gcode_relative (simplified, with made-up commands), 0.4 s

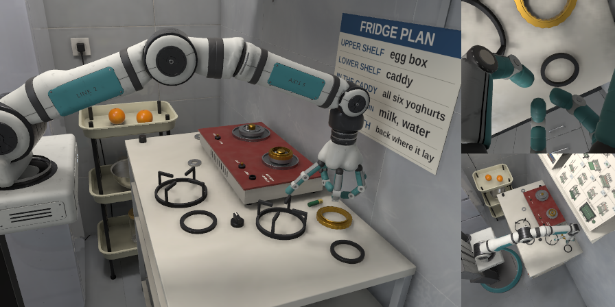R 773 -130 129, 0 0 -100, 3 -100 0, 26, tips 0 -21 132, 113 -37 129, 12 17 133, -12 17 133, -112 -37 129. Base. Camera 239 -820 626, 31 85 -42, 94 -33 2

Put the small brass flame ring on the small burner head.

G91 G1 X-0.7 Y-43.0 Z-9.9 A0.2 B0.2 C-6.3 S25.9
